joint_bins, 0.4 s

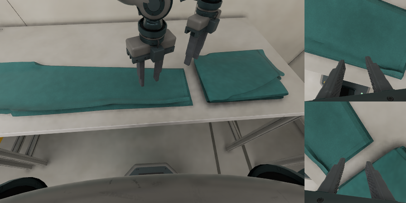R joints 112 39 -108 107 -70 82 21, 561 -187 120, -7 4 -100, 68 -73 -7, 48. L joints 121 11 -111 116 112 -69 120, 457 -9 120, 2 6 -100, 42 -91 -5, 48. Torso joints 581. Base. Head -3 57. Camera 125 -4 493, 54 -3 -84, -5 -100 0

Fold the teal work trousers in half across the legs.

125 122 124 119 130 122 170 96 124 104 132 115 125 127 114 95 128 128 128 128 128 128
